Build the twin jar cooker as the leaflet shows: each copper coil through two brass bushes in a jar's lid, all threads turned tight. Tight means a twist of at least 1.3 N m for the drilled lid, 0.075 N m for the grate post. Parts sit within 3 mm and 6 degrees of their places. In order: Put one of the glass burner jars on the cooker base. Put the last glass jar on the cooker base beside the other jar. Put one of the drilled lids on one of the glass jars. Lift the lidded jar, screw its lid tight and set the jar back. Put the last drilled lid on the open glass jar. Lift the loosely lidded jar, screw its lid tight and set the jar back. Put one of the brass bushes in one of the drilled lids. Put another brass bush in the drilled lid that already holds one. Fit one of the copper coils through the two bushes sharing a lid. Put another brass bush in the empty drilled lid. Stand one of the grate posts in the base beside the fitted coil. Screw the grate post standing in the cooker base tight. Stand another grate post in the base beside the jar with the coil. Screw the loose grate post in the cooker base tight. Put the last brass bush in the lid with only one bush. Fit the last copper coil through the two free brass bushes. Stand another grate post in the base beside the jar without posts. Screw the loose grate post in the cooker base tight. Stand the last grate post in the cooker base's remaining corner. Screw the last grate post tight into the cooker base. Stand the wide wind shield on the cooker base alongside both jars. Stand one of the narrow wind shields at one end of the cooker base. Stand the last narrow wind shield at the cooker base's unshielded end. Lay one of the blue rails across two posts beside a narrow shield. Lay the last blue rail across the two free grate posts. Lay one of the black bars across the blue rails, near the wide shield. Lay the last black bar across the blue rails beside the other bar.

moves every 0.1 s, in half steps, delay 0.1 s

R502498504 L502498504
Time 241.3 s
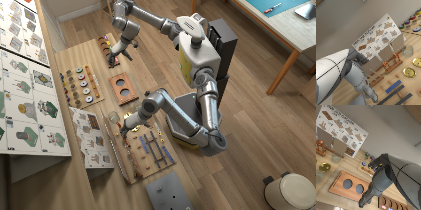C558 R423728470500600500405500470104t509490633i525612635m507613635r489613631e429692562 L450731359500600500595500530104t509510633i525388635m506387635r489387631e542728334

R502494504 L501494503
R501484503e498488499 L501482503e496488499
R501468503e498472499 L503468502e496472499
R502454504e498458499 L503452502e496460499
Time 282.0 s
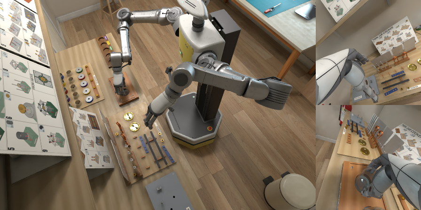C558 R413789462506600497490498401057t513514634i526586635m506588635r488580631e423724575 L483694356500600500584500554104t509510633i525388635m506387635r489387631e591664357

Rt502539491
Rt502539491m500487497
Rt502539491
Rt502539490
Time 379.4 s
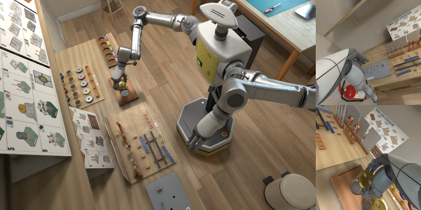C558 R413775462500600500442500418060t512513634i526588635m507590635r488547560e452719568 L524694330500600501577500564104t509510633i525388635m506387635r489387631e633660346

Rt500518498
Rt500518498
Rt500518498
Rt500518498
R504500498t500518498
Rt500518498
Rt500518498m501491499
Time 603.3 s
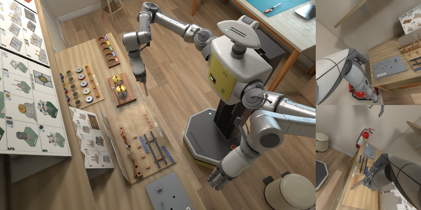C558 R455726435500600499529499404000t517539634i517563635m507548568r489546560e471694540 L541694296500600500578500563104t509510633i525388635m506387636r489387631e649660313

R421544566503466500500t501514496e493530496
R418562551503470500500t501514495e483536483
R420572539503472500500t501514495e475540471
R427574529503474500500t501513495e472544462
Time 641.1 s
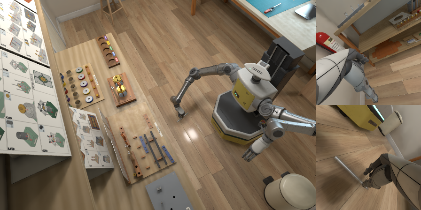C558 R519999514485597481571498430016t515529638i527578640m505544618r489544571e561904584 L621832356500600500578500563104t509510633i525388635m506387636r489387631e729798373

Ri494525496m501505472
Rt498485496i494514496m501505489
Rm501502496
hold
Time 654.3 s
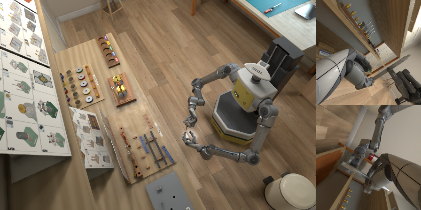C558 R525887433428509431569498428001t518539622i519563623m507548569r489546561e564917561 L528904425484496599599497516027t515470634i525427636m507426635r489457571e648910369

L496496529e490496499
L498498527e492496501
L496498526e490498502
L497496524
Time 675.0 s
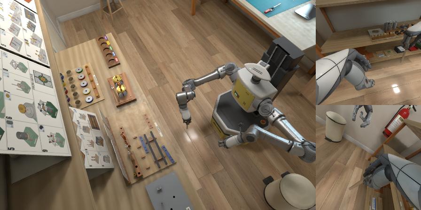C558 R526872435500600498525498403002t517542634i527562636m507558635r489546560e538874526 L591856385484591537584493553035t514475634i526423636m507423635r489457571e705817350

Rt499511496m500499499 L570440468463490481500e522484514
Rt499511496m500499500 L570442468465490480500e518484513
Rt499512496 L569442470466492481500e518480516
Rt499512496i497489496 L562448474469494484500e515478516
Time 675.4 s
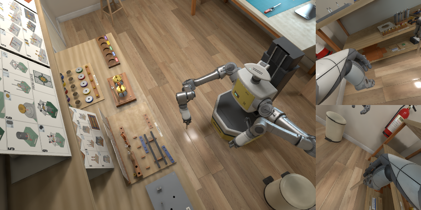C558 R526872435500600498525498403002t517542634i527562636m507559635r489546560e538874526 L605845377493599512579498561035t514475634i526423636m507423635r489457571e712811355

Rt499512496 L548462481476494485500e511482512
Rt499513496i496488496 L530476489485496490500e502488507
Rt499513495i496488495m500498499 L515490495e496502499
R502498501t499513495 Le495506496
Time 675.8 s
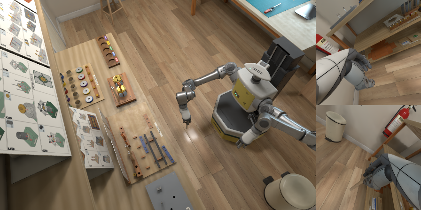C558 R526872435500600498525498403002t517542634i526562636m507558635r489546560e538874526 L612840374499600500577501564035t514475634i526423636m507423635r489457571e715807358

Rt499513495 Le492508493
Rt499514495 Le494506495
Rt499514495 Le494506495
Rt499514495i498487495 Le493504496
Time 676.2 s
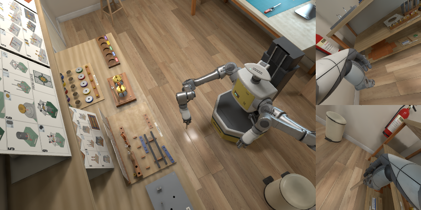C558 R526872435500600498525498403002t517542634i526562636m507558634r489546560e538874526 L612840374500600500577500564035t514475634i526423636m507423635r489457571e715808358

Rt498514495 L502496501
R502492501t498514495i497487495 L502492501e497498497
R502484501t498514495e501488498 L502486501e497490497
R502476501t498515495e500480500 L502478501e497482497
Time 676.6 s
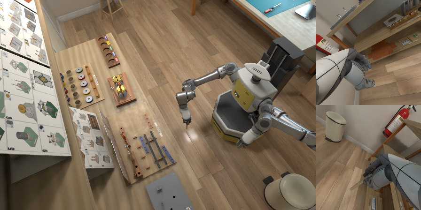C558 R526870435500600498525498403002t517542634i526562636m507558634r489546560e538873526 L612838374500600500577500563035t514475634i526423636m507423635r489457571e715806358

R500472503t498515495e500474500 L502472501e497476497
R500466503t498515495e500466500 L502466501e495470496
R502458501t498515495i497486495e501460498 L502458501e497464495
R502452501t498515495e501456498 L503452503e494462495
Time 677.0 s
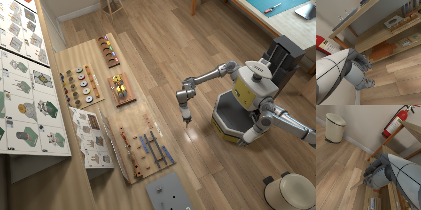C558 R526864435500600498525498403002t517542634i526562636m507558634r489546560e538866526 L612832373500600500577500563035t514475634i526423636m507423635r489457571e715800358

R502446501t498515494e500452497 L503448503e489468491
R499446502t498515494e498450496 L500446503e486470488
R499450502t498515494e500454497 L500450503e488470489
R500456503t498515494e500458500 L502456501e494468492
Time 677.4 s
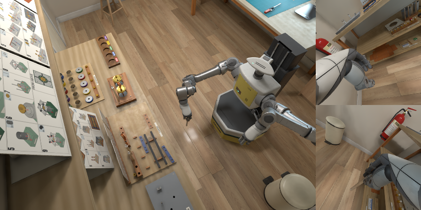C558 R526853435500600498525498403002t517542634i526562636m507558634r489546560e538856525 L612821374500600500577500563035t514475634i526423636m507423635r489457571e713792357

R503456503t498515494e500460500 L502456501e497464495
R502456501t498515494e501458498 L502456501e495462496
R502454501t498515495e501456498 L502454501e495462496
R500458503t498515495e500458500 L502456501e497462497
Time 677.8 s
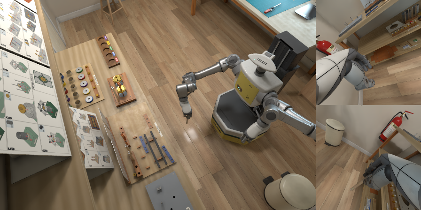C558 R526845435500600498525498403002t517542634i526562636m507558634r489546560e538848525 L612813374500600500577500563035t514475634i526423636m507423635r489457571e713784357

R500458503t498515495i496486494e500460500 L503458503e498462499
R500460503t498515494e501462498 L503460503e498464496
R502454501t498515494e501458498 L503456503e497464495
R502454501t498515495i497487495e501456498 L502456501e495460496
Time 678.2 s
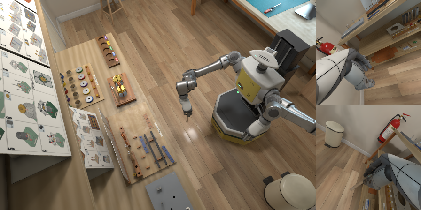C558 R526836435500600498525498403002t517542634i525562636m506558634r489546560e538839525 L612804374499600500577500563035t514475634i526423636m507423635r489457571e713775357

R502452501t498515495e501454498 L502454501e495460496
R500456503t498515495e501456498 L502454501e497460497
R500456503t498515495e501458498 L502454501e497462497
R500456503t497515495e501458498 L503456503e495464496
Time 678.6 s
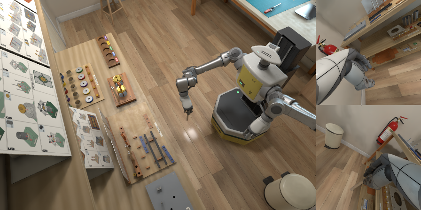C558 R526828435500600498525498403002t517542634i525562636m506558634r489546560e538832525 L612796374500600500577500563035t514475634i526423636m507423635r489457571e713768357

R502456501t497515495e501458498 L503456503e497462495
R502452501t497515494m500499500e501454498 L503454503e497460495
R502452501t497515494e500454500 L502454501e498456499
R500454503t497515494e500456500 L502456501e497460497
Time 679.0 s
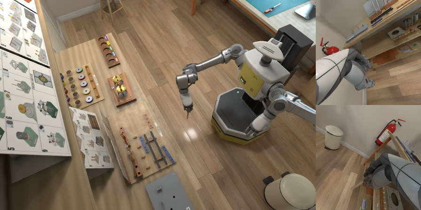C558 R526818435500600498525498403002t517542634i525562636m506558635r489546560e538821525 L612786374499600500577500563035t514475634i526423636m507423635r489457571e714757357

R500458503t497515494e501460498 L502458501e497462497
R500458503t497515494i498486494e501460498 L503456503e495464496
R503456503t497515494e501458498 L503456503e495462496
R503452503t497515494i497486494e501456498 L503454503e495462496
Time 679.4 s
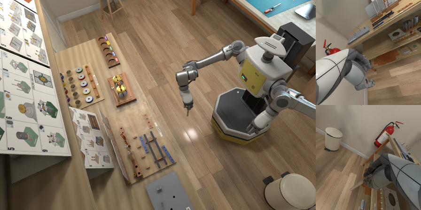C558 R526810435500600498525498403002t517542634i527561635m506558635r489546560e538812526 L612777374500600500577500563035t514475634i526423636m507423635r489457571e714748357

R500454503t497515495e501456498 L502456501e495462496
R500454503t497515495e500456497 L502454501e494464495
R500456503t497515495e501458498 L502456501e495464496
R502456501t497515494e500458497 L503456503e495466493
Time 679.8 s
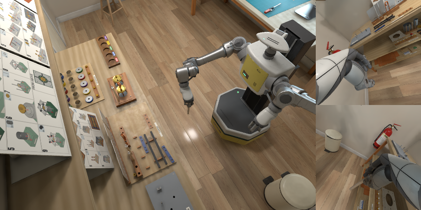C558 R526801435500600498525498403002t517542634i526561635m506558635r489546560e538804525 L612768374500600500577500563035t514475634i526423636m507423635r489457571e713740357

R502458501t496515494e501458498 L503458503e498462496
R502454501t496515494e501456498 L503454503e495460496
R502452504t496515494e500454500 L503452503e494462495
R502454504t496515495e500456500 L503454503e495462496
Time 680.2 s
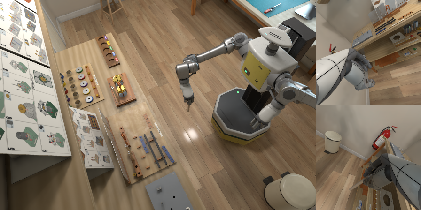C558 R526792435500600498525498403002t517542634i526561635m506558635r489546560e538795525 L612759374500600500577500563035t514475634i526423636m507423635r489457571e713731357

R500456503t496515495e501458498 L503458503e495462496
R502454501t496515495e500456497 L502456501e497460495
R502452501t496515494e500454497 L502452501e494460495
R500454503t496515494e501456498 L504454501e497460497
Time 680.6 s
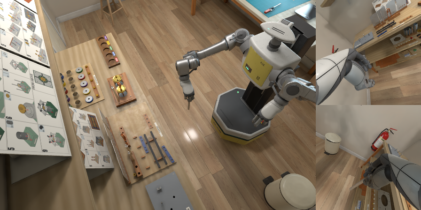C558 R526783435500600498525498403002t517542634i526561635m506558635r489546560e538786525 L612751374500600500577500563035t514475634i526423636m507423635r489457571e713721357

R500456503t496515494e501458498 L503456503e500460497
R502460504t496515494e500460500 L503458503e500458500
R503464503t496515495e502462501 L503464503e502456501
R500470503t496515495e503468500 L503472503e505460504
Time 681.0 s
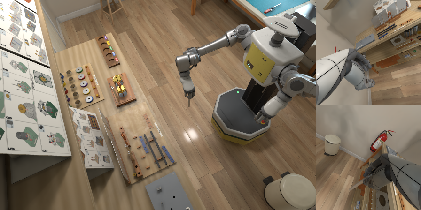C558 R526775435500600498525498403002t517542634i526561635m506558635r489546560e538778526 L612743374500600500577500563035t514475634i526423636m507423635r489457571e714712358

R502476501t496515495m500498499e501476498 L503478503e500474500
R502484501t496515494 L503486503e495490496
Rt496515494
Rt496515495
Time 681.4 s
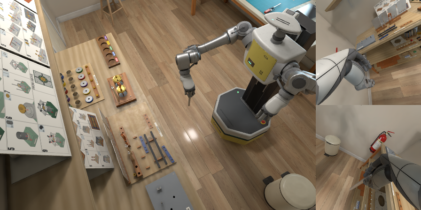C558 R526772435500600498525498403002t517542634i526561635m506558635r489546560e538774526 L612740374500600500577500563035t514475634i526423636m507423635r489457571e715707358

Rt496515495
R502496504t496515495
Rt496515494
Rt495515494
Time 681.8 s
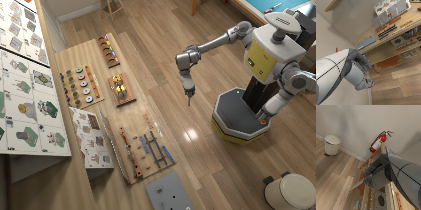C558 R526772435500600498525498403002t517542634i526561635m506558635r489546560e538774526 L612740374500600500577500563035t514475634i526423636m507423635r489457571e715707358

R500492503t495515494e500494497 L502490501e494500495
R500480503t495515495e500482497 L502480501e494488495
R500464503t495515495e500468497 L503466503e495474493
R503452503t495515495e500456497 L505454504e492468491
